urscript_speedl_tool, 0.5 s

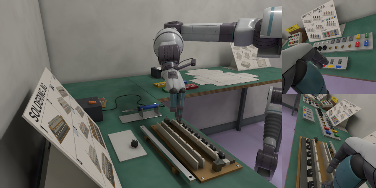R 127 297 628, 4 99 -17, -12 -16 -98, 11, tips 21 36 153, 23 80 155, 9 54 92. L 444 140 330, 0 100 0, 52 0 85, 119, tips 22 14 152, 30 -130 154, 6 -130 154. Camera 1174, -1 32 95, 100 3 0

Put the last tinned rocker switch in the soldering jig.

speedl(in_tool([-0.066, 0.048, 0.002, -0.06, -0.03, 1.09]), a=5) # right
rq_move(232) # right
set_thumb([0.000, 0.000, 0.000]) # right
set_index([0.000, 0.000, 0.000]) # right
set_middle([0.000, 0.000, 0.000]) # right
speedl(in_tool([0.000, 0.000, 0.000, 0.00, 0.00, 0.00]), a=5) # left
rq_move(0) # left
set_thumb([0.000, 0.000, 0.000]) # left
set_index([0.000, 0.000, 0.000]) # left
set_middle([0.000, 0.000, 0.000]) # left
